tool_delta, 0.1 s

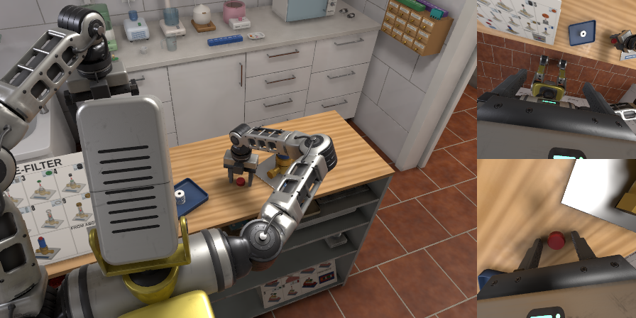R 16 918 864, 0 100 0, 97 0 -24, 58. L -273 467 616, 0 100 0, 94 0 35, 110. Base. Camera 931, 1 68 73, 100 -1 0

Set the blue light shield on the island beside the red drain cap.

R500500492 L500500500 B500500500
